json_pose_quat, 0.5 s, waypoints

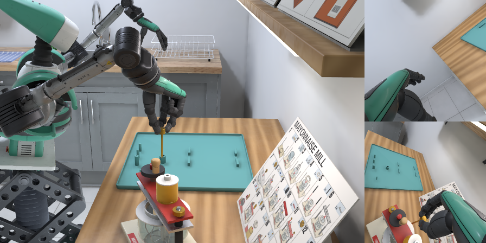R 318 -606 303, 0 1 -100, 84 54 1, 6, tips 15 36 124, 23 54 125, 6 59 125, -10 43 56, -22 42 51. L 529 395 294, 0 1 -100, -94 34 0, 96, tips 15 12 123, 21 -106 124, 4 -106 125, -13 -107 122, -28 -104 102. Base. Camera 106 -1458 640, 28 90 -35, 96 -29 0
{"right": {"position": [0.318, -0.606, 0.303], "rotation": [0.005, -0.480, -0.877, -0.006], "gripper": 0.006, "thumb": [0.015, 0.036, 0.124], "index": [0.023, 0.054, 0.125], "middle": [0.006, 0.059, 0.125], "ring": [-0.010, 0.043, 0.056], "little": [-0.022, 0.042, 0.051]}, "left": {"position": [0.529, 0.395, 0.294], "rotation": [0.001, -0.574, 0.819, 0.003], "gripper": 0.096, "thumb": [0.015, 0.012, 0.123], "index": [0.021, -0.106, 0.124], "middle": [0.004, -0.106, 0.125], "ring": [-0.013, -0.107, 0.122], "little": [-0.028, -0.104, 0.102]}, "base": [0.000, 0.000, 0.000]}

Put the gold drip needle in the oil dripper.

{"right": {"position": [0.316, -0.663, 0.301], "rotation": [0.002, -0.538, -0.843, -0.003], "gripper": 0.000, "thumb": [0.014, 0.045, 0.121], "index": [0.023, 0.051, 0.124], "middle": [0.006, 0.051, 0.122], "ring": [-0.010, 0.044, 0.055], "little": [-0.021, 0.042, 0.051]}, "left": {"position": [0.529, 0.395, 0.293], "rotation": [0.002, -0.575, 0.818, 0.003]}, "base": [0.000, 0.000, 0.001]}
